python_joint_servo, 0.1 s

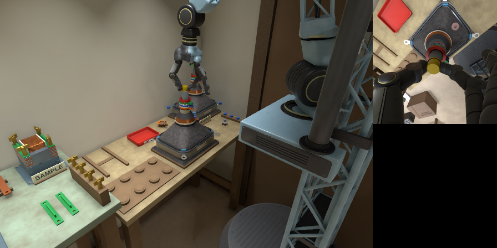R joints -45 7 -26 129 8 41 146, 498 178 305, 6 7 -100, -68 -73 -9, 16, tips 0 -24 175, 30 94 176, 0 15 174, -30 94 177. Torso joints 478. Camera -208 834 646, 64 -60 -48, -69 -73 -1
arm.servo_j([-0.790, 0.115, -0.454, 2.254, 0.144, 0.708, 2.551])
arm.gripper.move(0.016)
arm.move_thumb(0.000, -0.024, 0.175)
arm.move_index(0.030, 0.094, 0.176)
arm.move_middle(0.000, 0.015, 0.174)
arm.move_ring(-0.030, 0.094, 0.177)
torso.move(0.478)

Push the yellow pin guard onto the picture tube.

arm.servo_j([-0.788, 0.104, -0.454, 2.252, 0.144, 0.712, 2.550])
arm.gripper.move(0.001)
arm.move_thumb(0.000, 0.006, 0.162)
arm.move_middle(0.000, -0.021, 0.156)
